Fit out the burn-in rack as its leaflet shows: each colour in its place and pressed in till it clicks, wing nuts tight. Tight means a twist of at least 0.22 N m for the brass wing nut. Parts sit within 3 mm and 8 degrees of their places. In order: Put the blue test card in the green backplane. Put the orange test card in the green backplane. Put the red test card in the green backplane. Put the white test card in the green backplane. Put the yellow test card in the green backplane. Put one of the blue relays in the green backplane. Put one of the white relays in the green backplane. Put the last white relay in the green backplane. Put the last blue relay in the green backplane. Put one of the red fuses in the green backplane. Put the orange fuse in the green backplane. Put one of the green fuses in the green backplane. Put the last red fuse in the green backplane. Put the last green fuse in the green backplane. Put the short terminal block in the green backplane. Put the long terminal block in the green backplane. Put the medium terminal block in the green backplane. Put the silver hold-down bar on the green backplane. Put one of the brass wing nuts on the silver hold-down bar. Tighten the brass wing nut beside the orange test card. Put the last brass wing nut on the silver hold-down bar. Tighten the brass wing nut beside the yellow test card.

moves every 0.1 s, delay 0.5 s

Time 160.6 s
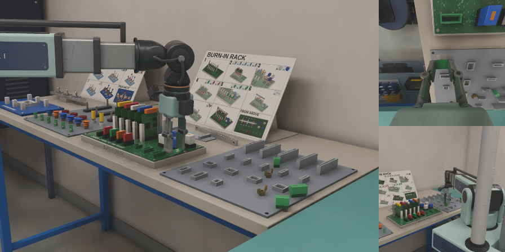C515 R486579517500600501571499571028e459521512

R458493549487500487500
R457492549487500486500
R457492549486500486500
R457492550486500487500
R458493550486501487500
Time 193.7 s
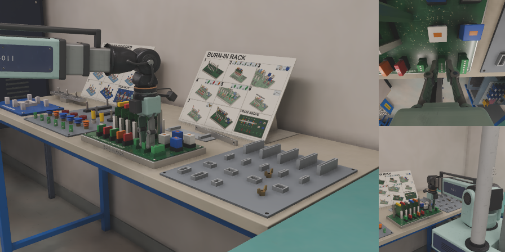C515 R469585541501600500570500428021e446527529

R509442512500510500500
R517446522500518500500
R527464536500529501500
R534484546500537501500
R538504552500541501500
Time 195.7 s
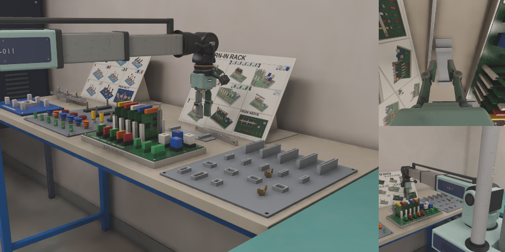C515 R513579601500600499422499438026e494523588

hold
R500501500
R501508499
R501517498501500499500
R501521498
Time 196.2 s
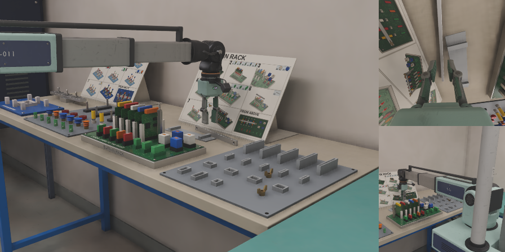C515 R516584605500600500415500447026e496526590

R501520499
R500513500
R500506500
R500501500
R500500500500500500474
hold
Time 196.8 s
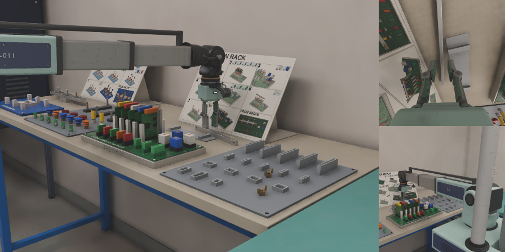C515 R516590605501600500415501447026e496532589

hold
hold
hold
hold
R499490500501500499500
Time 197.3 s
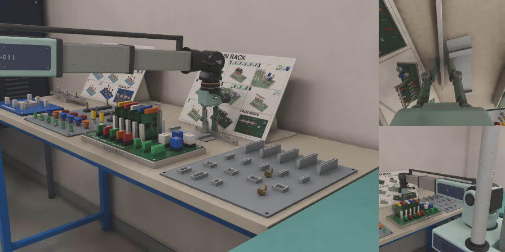C515 R516592605501600500415501447021e496533589

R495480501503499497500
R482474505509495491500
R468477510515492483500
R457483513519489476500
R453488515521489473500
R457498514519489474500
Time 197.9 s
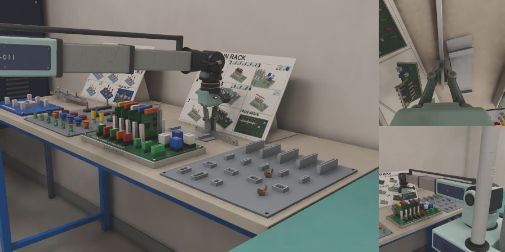C515 R516591605501600501415502447007e495531589

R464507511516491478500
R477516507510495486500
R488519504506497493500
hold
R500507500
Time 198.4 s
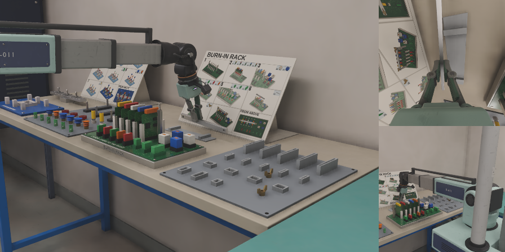C515 R501582610528592527429539441007e462529577

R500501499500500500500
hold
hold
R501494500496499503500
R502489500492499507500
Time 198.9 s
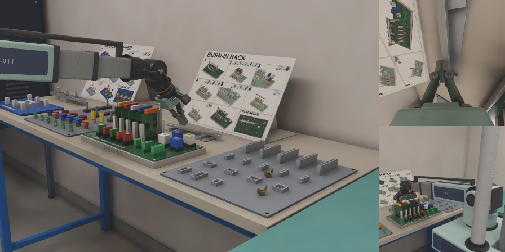C515 R493588612541582540442557443000e451538573

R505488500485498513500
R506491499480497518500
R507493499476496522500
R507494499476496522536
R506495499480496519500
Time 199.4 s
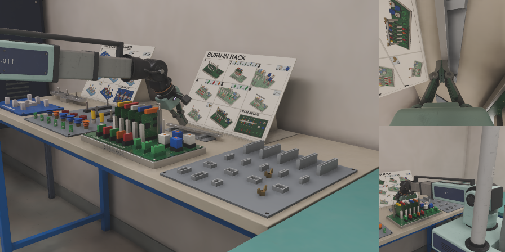C515 R493586612538585537440553440000e453535574

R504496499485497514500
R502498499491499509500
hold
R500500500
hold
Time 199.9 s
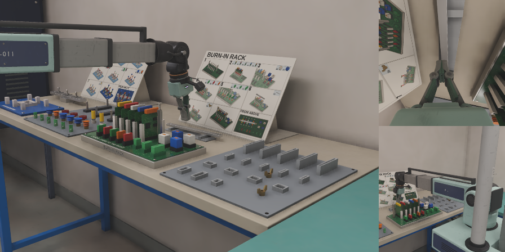C515 R496583612509599508434512426000e472526590

hold
hold
hold
R500510499
R499519498
R500524498
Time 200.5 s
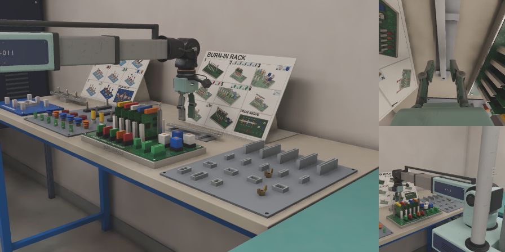C515 R496583611501600500434501425036e477525595

R500521499
R500513499
R500506500
R500501500
R500500500500500500464
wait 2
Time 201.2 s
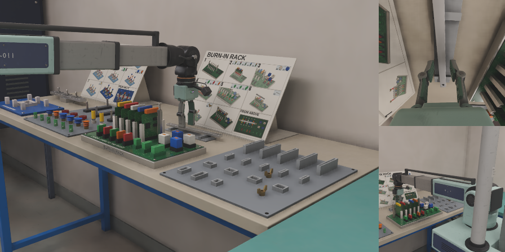C515 R496591611501600500434501425036e477532594

hold
hold
hold
hold
hold
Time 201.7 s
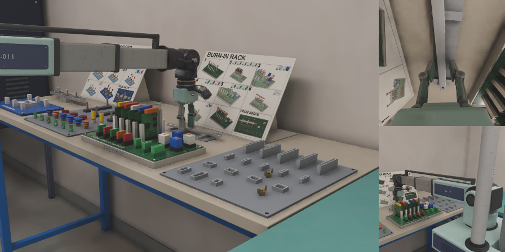C515 R496591611501600500434501425018e477532594

R497490499
R492479497
R480468492500501500500
R467464486500502500500
R457461482500503500500
R453459479500503501500
R452459479500503501500
R452459480500503501500
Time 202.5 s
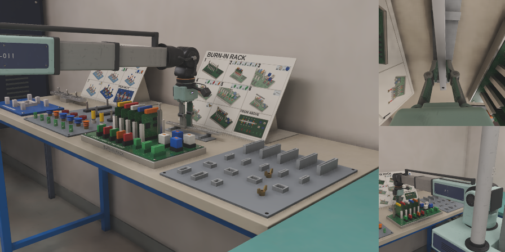C515 R495587610501600500434501425017e474527593

R452460480500503501500
R453460480500503501500
R454466480
R458474482499502501500
R471493487
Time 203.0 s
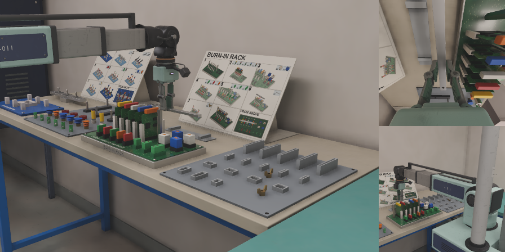C515 R475569602501600501431501428017e455511583

R485509494
R495514498500501500500
hold
hold
hold
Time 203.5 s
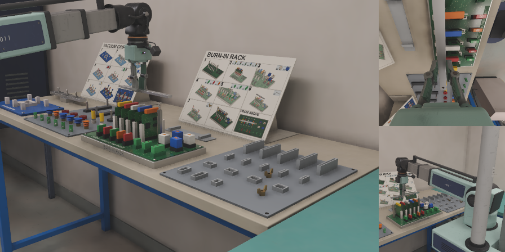C515 R454553593500600500428500430017e437500574

R500501500
R500502500
R501503500
R501503500499500499500
R501505500
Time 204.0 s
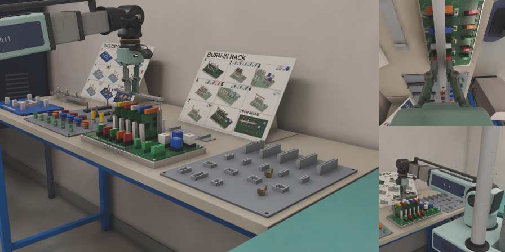C515 R452557592500600500427500431017e435503573

R500507500
R500510499
R500513499
R500514500
R500513500
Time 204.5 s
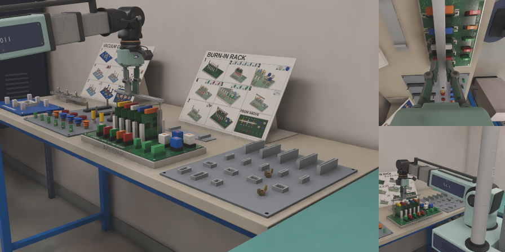C515 R452558592500600500427500431017e435504574

R500508500
hold
hold
R500502500500500500510
R500502500500500500507
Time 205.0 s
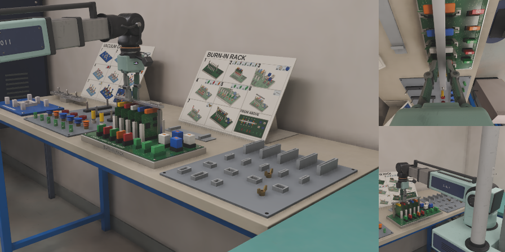C515 R452564592500600500427500431017e435509574

hold
hold
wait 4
R500495500
R500485500
R502470498500499500500
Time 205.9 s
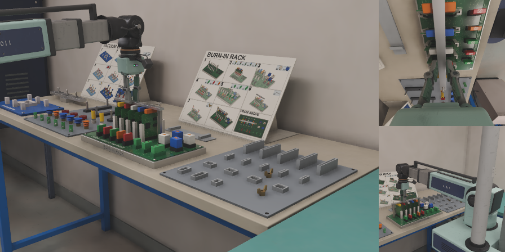C515 R452565592501600500427500431020e435510574

R507456494500497500500
R517458485500492501500
R529471473499486501500
R539491463499480501500
R544506458499478501500
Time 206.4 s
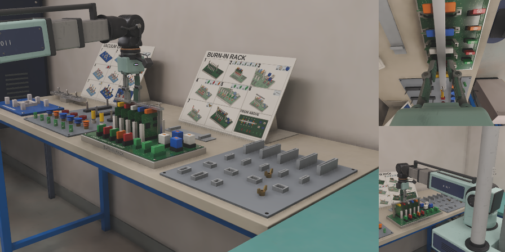C515 R452562592501600500427500431024e435506574

R545515457499477501508
R545518457499478501500
R545519457499478501500
R546520457499478501500
R546520457499477501500
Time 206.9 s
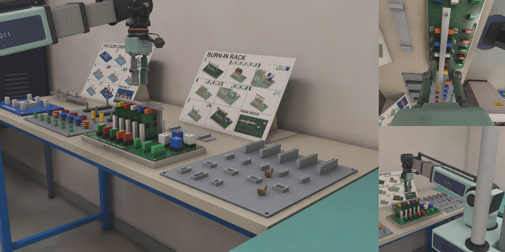C515 R463549582500600499442499419024e447497564

R545520457499477501500
R545519457499477501500
R545519458499478501500
R545519458499478501500
R545519458500478501500
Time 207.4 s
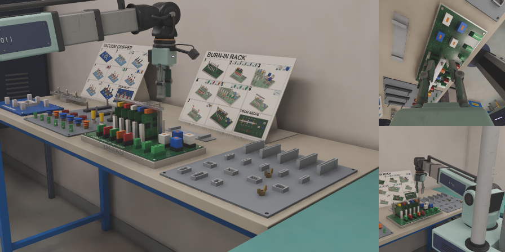C515 R484557562498600498474498404032e466504548

R545519457500477501500
R545519457500477501500
R545519457499478501500
R545519457499478501500
R545519458500478502500
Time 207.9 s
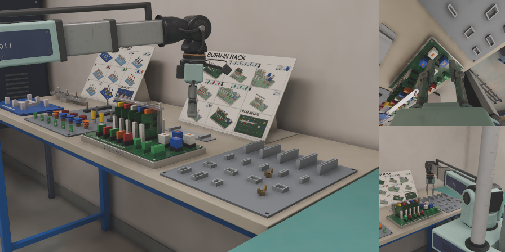C515 R505566543496600496509497400032e486511533

R545519458500477502500
R544519458500478502500
R543518459500479501500
R538516464500482501500
R529513472500485501500
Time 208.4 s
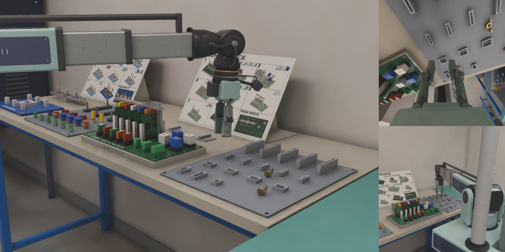C515 R525575523496600495543497410032e506519518

R519508482500490501500
R509504491
hold
R500500500
hold
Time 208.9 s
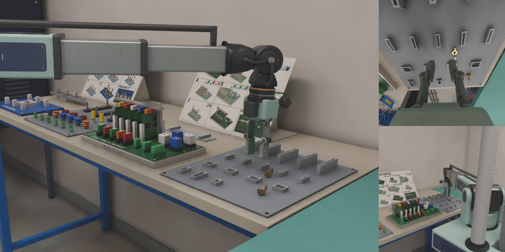C515 R544583505494600494570500428032e524526504

hold
R500509500500501500500
R500517500500503500500
R500522500
R500520500
R500514500
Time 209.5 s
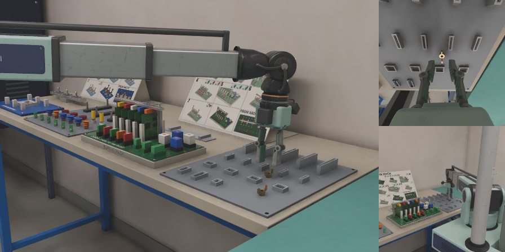C515 R548584502494600494574500433032e527527502

hold
hold
hold
R499500500500500500468
hold
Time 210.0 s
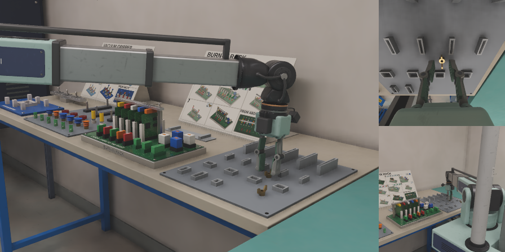C515 R548592502494600494572500431032e527534502

hold
hold
hold
hold
hold
hold
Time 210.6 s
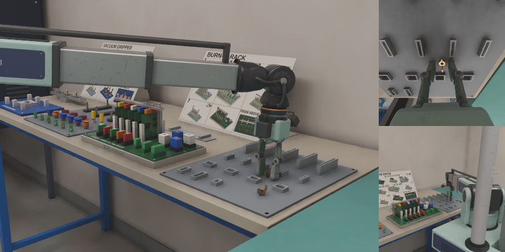C515 R548593502494600494572500431013e527534502

R496491504500497500500
R490483510501494500500
R477477521501486499500
R466477531501479499500
R457477538501474499500
R455477541501472500500
R454477542501472500500
R454477542501472500500
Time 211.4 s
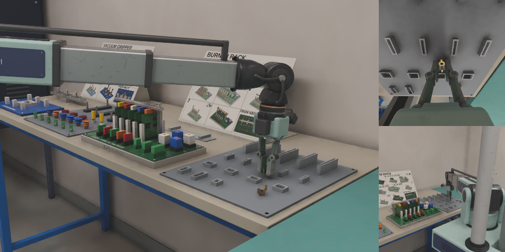C515 R546589504494600494576501435013e523530505

R454477542501472500500
R454476542501471500500
R454477542500471500500
R454477543500471500500
R453477542500472500500
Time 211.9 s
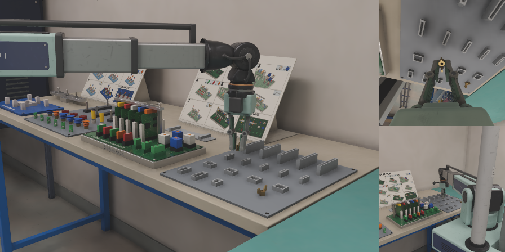C515 R526578521498600494596500471013e501520520

R454477542500472500500
R454476542500472500500
R454477542499472500500
R455477541499472500500
R458480538499474500500
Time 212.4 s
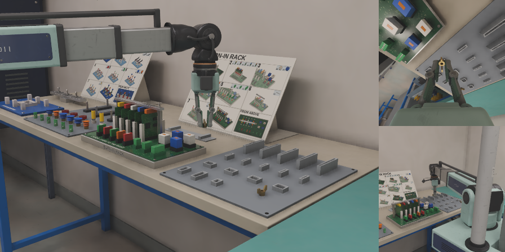C515 R505568541501600493599500516013e479511536

R468491529500480501500
R479502519500487501500
R490506509
R497504503500498500500
hold
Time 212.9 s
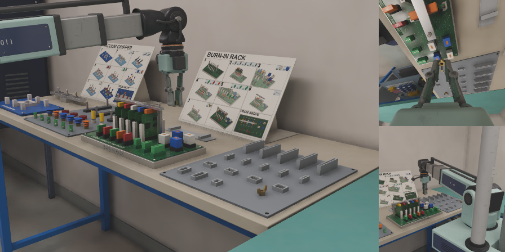C515 R484557560505600493582500557013e459502551

hold
R500500500
hold
R500502500
R500504500501500501500
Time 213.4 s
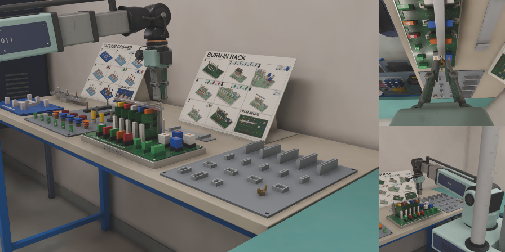C515 R477557566505600494572500569013e454503555

R500507500
R500508500
R500509500
R500509500
R500507500
hold
R500502500
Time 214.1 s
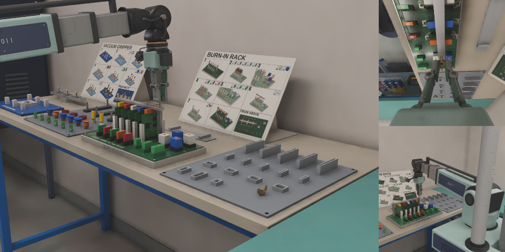C515 R477559566505600495572500569013e454505555

hold
hold
R499502499501516499500
R498502499501534498500
R497502499502553497500
